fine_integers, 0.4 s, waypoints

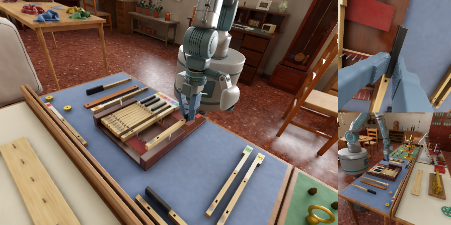R 439 36 827, 3 7 -100, 32 95 7, 10. Base. Camera 920 119 1196, -76 -25 -60, -39 92 10
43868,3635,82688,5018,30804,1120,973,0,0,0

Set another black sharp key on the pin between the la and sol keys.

40614,-6271,82241,5007,30794,1272,4,7,4,0
